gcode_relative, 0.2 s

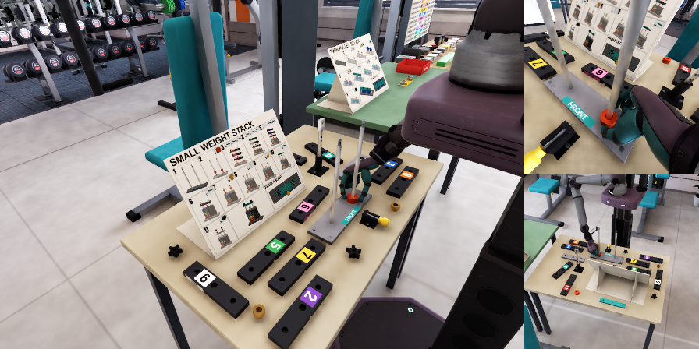R 319 -41 27, -22 41 -89, 89 45 -1, 20, tips 16 22 124, 16 70 125, 6 45 63, -10 43 56, -22 42 51. Base. Camera -57 673 640, 62 -55 -56, -68 -73 -5

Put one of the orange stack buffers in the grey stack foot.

G91 G1 X0.0 Y0.0 Z0.0 A0.0 B0.0 C0.0 S30.3
M100 (thumb) 0.1 -3.8 0.0
M100 (index) 0.3 6.4 -0.2
M100 (middle) 0.0 -1.5 6.7
M100 (ring) 0.2 -1.2 3.3
M100 (little) -0.4 -1.0 3.0
